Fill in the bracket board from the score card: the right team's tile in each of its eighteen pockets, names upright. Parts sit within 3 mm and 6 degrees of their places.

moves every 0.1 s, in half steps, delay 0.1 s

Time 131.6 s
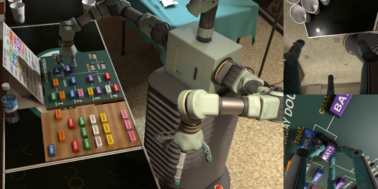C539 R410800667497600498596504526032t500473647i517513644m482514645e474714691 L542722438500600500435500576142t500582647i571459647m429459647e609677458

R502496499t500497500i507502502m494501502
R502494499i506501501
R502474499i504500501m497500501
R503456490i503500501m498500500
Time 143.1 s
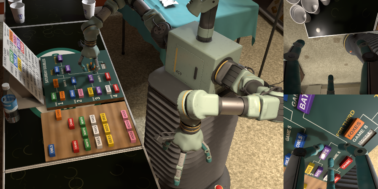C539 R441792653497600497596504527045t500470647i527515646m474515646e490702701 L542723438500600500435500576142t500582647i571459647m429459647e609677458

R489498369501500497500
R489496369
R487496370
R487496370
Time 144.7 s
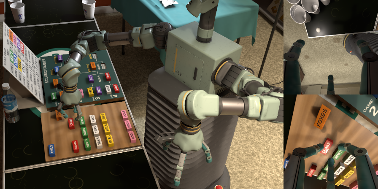C539 R432793562500600500596500527045t500470647i527515646m474515646e445735633 L542723438500600500435500576142t500582647i571459647m429459647e609677458

hold
hold
hold
hold
hold
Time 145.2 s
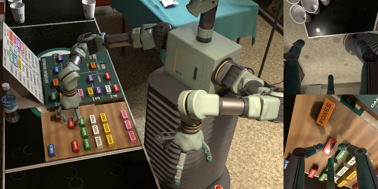C539 R432795560500600500596500527045t500470647i527515646m474515646e445736630 L543722438500600500435500576142t500582647i571459647m429459647e609677458

hold
R501498504
hold
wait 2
R500514500500498500500
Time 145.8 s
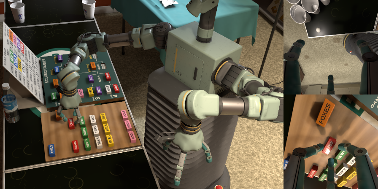C539 R432795560500600500596500527045t500470647i527515646m474515646e445736630 L543722438500600500435500576142t500582647i571459647m429459647e609677458

R500530500t500504500i497498500m503498500
R501534502t500505500i496498500
R501524502t500505500m503498500
R501512502t500505500i496498500m504498500
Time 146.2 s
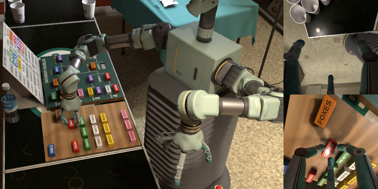C539 R432800560500600500596500528038t500474647i524514646m476514646e446739630 L542723438500600500435500576142t500582647i571459647m429459647e609677458

Rt500504500i496498500
R503498501t500500499m499500500
Rt500504498i498498499m502498499
Rt500507497i495496497m506495497
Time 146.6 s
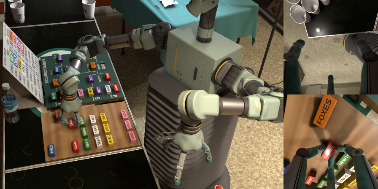C539 R432801560500600500596500528034t500475646i521513647m478513646e446740630 L543722438500600500435500576142t500582647i571459647m429459647e609677458

R501494502t500508498i495496497m507495497
R501476502
R503454507i498495499m502496499
R509440535m500496500
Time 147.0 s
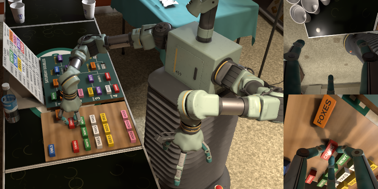C539 R432799560500600500596500527028t500476647i517513645m483512645e446739630 L542723438500600500435500576142t500582647i571459647m429459647e609677458

R518442568i500495500m499495500
R521458601499500498500
R526480619
R529494626500500496500
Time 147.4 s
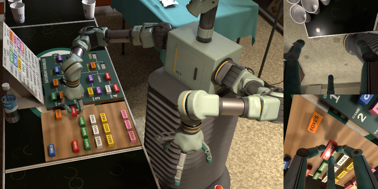C539 R434790573500600499596500528028t500476647i518512646m482512645e446733640 L543722438500600500435500576142t500582647i571459647m429459647e609677458

R530498628500500496500
R530498628500500494500t500507497i501494499
R530498628
R530498628499500496500
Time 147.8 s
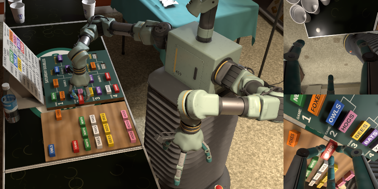C539 R440790596503600499596497527028t500476647i518512646m482512645e453730663 L542722438500600500435500576142t500582647i571459647m429459647e609677458

R530496628499500496500i497497498m503497498
R531496627499500496500
R531496625500500496500
R529498626500500496500
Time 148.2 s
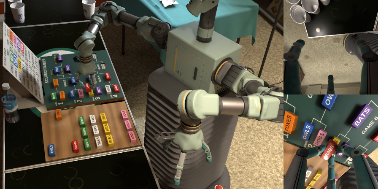C539 R445790620505600498596496528027t500476647i517512645m484512645e466720683 L542722438500600500435500576142t500582647i571459647m429459647e609677458

R529498626500500494500
R530498628
R530498628499500496500e586440551
R531498627499500496500e585446544
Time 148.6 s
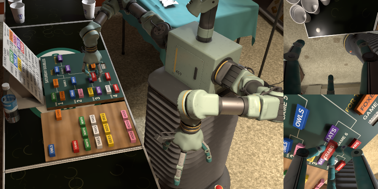C539 R450790643508600498596493528027t500476647i516512645m484512644e481707697 L542722438500600500435500576142t500582647i571459647m429459647e609677458

R531496625499500496500e580454536
R529496626500500496500e575454529
R527498622e566464522
R525508610500500496500
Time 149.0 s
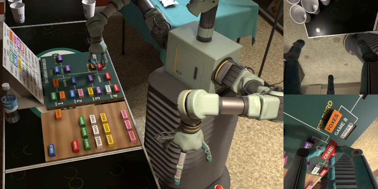C539 R455790666510599497596491528026t500476646i516512644m484512644e497698704 L542722438500600500435500576142t500582647i571459647m429459647e609677458

R522516590m500496500
R516526558
R509530529499500498500
R503520507m502497499
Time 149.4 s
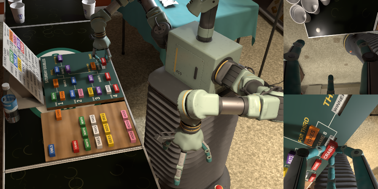C539 R458794681512599497595489528027t500476646i516512644m484512645e504695706 L542722438500600500435500576142t500582647i571459647m429459647e609677458

R503508501
R502500499
hold
hold
hold
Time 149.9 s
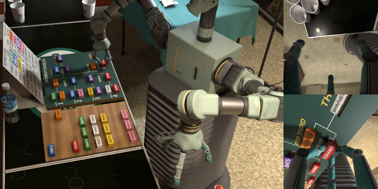C539 R458796681513599496595489528027t500476646i516512645m484512645e503696706 L542722438500600500435500576142t500582647i571459647m429459647e609677458

hold
hold
R502496499
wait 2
R502502499498500501500
R502508499496502501500
R502510499
R501506502
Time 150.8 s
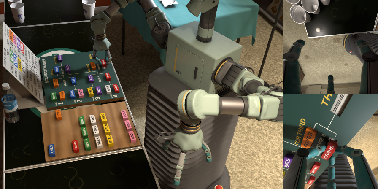C539 R458797681513599495595489528027t500476646i516512645m484512645e503696706 L542722438500600500435500576142t500582647i571459647m429459647e609677458

R499502503498500501500
R497500503499500503500
R499502503501500508500
R503504501503500514500t500505498i499497499m501497499
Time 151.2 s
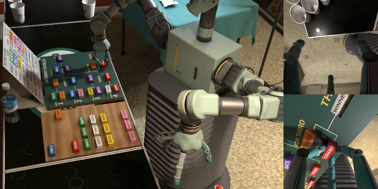C539 R458798681512599494596490527027t500476646i516512645m484512645e503697706 L542722438500600500435500576142t500582647i571459647m429459647e609677458

R508508499503500520500t500502500i500499500m500499500
R509508496505500524500t500499500i501500500m499500500
Rt500498500i502501500m498501500
R506500498501500508500t500497499i503501500m497501500
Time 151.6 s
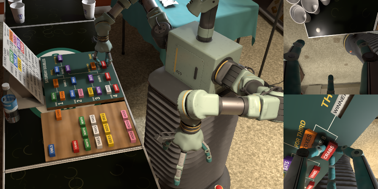C539 R458800681501600497596500527028t500475647i516513645m484513645e507696708 L542722438500600500435500576142t500582647i571459647m429459647e609677458

Rt500496500i504502500m496502500
Rt500496500i506502501m494502501
Ri506501501m494501501
R502494499i505500501m495500501
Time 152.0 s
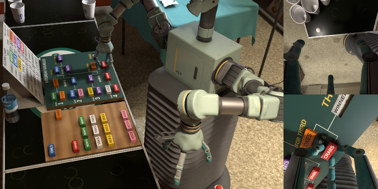C539 R458800681498600497596503527037t500471647i521515645m480515645e508696708 L542722438500600500435500576142t500582647i571459647m429459647e609677458

R502476499t500499500i505500502m496500501
R497458493
R486452463i501501501e494492496
R471460425e462508489
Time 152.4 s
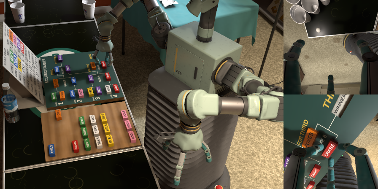C539 R458797681498600497596503527044t500470647i526515647m474515646e509694708 L542722438500600500435500576142t500582647i571459647m429459647e609677458

R458478396e428526480
R451490384502500499500e408536473
R452498379e405548470
R452498379
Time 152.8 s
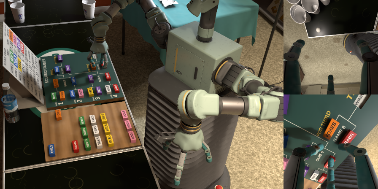C539 R452792665498600498596503527045t500469647i526516647m474515646e499697705 L542722438500600500435500576142t500582647i571459647m429459647e609677458

R452496381
R452496381
R452496381500500500500
R452498381
